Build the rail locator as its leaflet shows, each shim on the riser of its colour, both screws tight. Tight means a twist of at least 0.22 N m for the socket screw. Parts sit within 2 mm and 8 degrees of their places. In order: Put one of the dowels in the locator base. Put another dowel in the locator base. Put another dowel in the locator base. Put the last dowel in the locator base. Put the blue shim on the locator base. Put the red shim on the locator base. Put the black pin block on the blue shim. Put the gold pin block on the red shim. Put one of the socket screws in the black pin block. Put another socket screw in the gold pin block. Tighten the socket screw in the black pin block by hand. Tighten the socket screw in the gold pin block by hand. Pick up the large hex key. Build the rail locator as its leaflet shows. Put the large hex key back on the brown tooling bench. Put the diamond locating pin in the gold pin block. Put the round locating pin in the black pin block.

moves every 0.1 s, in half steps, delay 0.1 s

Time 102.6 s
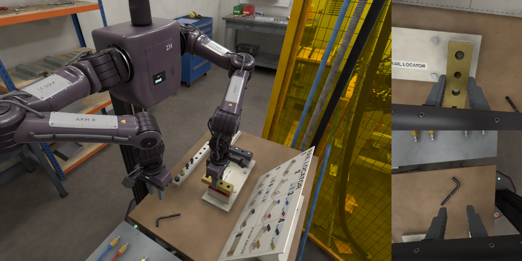C537 R467654364500600501416500554032e404558337 L522670388501600499447500415034e544577454

L500504502
L500504502
L500504502
L500502502
L499500504
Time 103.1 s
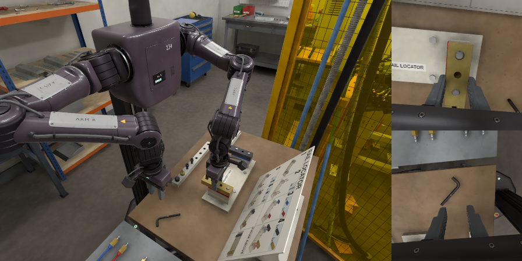C537 R467654364500600500416500554032e404558337 L522672388501600500447500415034e544578454

hold
hold
L500494502
hold
hold
hold
L500498502500500500512
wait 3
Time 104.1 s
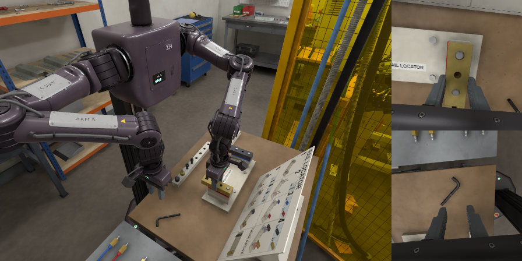C537 R467654364500600500416500554032e404558337 L522672388500600500447500415034e543578454

hold
hold
hold
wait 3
L499492504
L499474504
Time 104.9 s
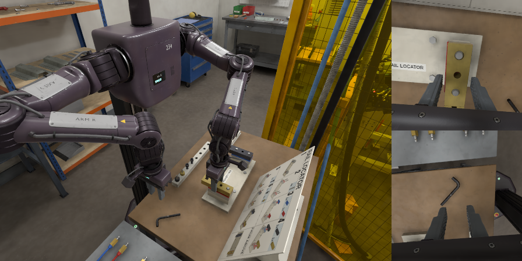C537 R467654364500600501416500554032e404558337 L522672388501600500447500415046e543578454

L496458509498506500500
L489454524500520500500
L478464540500538500500
L466484556500558498500e519466516
L460502569500570498500e517464516
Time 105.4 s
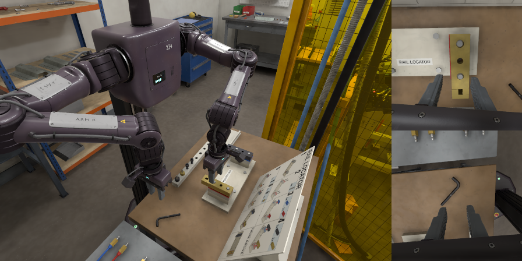C537 R467654364500600501416500554032e404558337 L518663394501600499430500429046e549571458

L458510575502574500500e516476520
L458512575502574500500e514488519
L458516575502574500500e513492517
L457520573502574500500e510494512
L457522573502574500500e505500507
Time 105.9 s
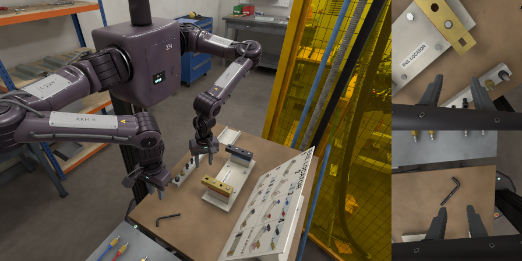C537 R467654364500600501416500554032e404558337 L508666412501600499401501485046e552567462

L459522571502572500500e505506507
L460520567500568500500e503514507
L466522556500556500500e502512502
L480526537500534500500
L493522517500516500500
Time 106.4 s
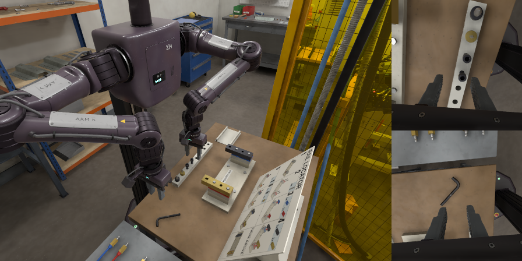C537 R467654364500600500416500554032e404557337 L497673431501600500414501551046e553570464

L497512505
hold
hold
L499510504500500500486
L499520504
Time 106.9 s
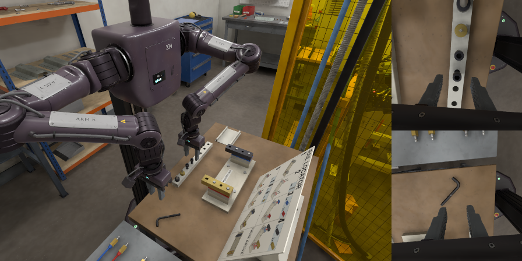C537 R467654364500600501416500554032e404557337 L496676432501600500416501554046e552571464

L499522504
L500518502500498502500
L500510502
L499502504500500500500
hold
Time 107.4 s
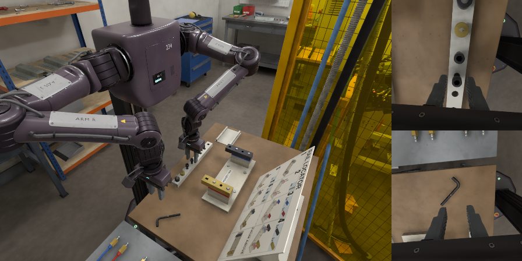C537 R467654364500600501416500554032e404557337 L496681432500600500416500554032e552574464

hold
hold
hold
L500500502500500500468
hold
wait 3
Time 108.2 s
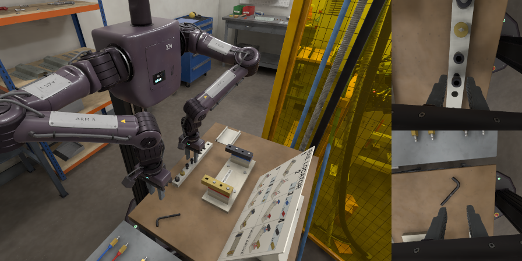C537 R467654364500600501416500554032e404557337 L496681432500600500416500554031e552574464

hold
hold
hold
L500486502
L500466502
